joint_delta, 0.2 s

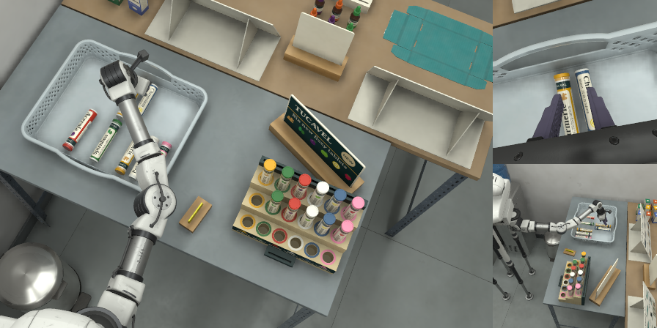R joints 10 81 -65 51 -132 86 47, 994 133 953, 41 -9 -91, -22 -98 0, 35. Torso joints 646. Base. Camera 193 -250 2494, 37 1 -93, 20 -98 7

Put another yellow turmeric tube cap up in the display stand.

R435515499390503462476500 B500500500
